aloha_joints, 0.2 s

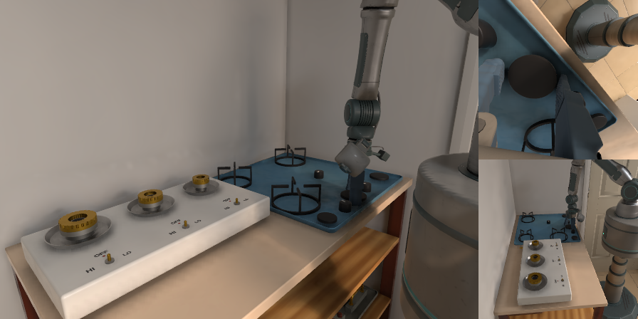R joints 19 49 124 14 12 -76, 408 -114 16, -7 8 -99, -68 73 11, 83. Torso joints 317. Base. Camera -102 596 387, 81 -51 -28, -54 -84 -3
[0.328, 0.850, 2.172, 0.250, 0.216, -1.321, 0.92, 0.317, 0.000, 0.000, 0.000]

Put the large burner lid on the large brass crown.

[0.328, 0.853, 2.172, 0.254, 0.214, -1.326, 0.82, 0.317, 0.000, 0.000, 0.000]
